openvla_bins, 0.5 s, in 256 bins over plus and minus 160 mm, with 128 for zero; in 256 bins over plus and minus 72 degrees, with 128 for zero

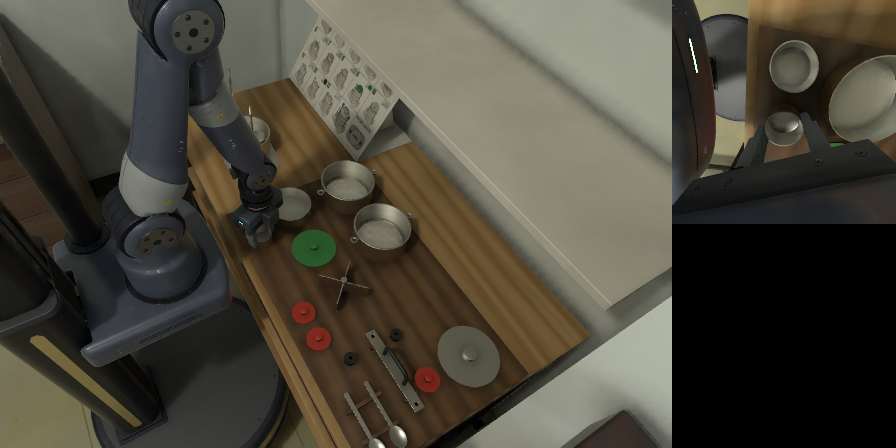R -173 23 1053, -7 59 81, 57 -64 52, 48. Base. Camera 907, 7 -59 -80

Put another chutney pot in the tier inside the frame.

129 117 119 128 128 128 89 128 128 128
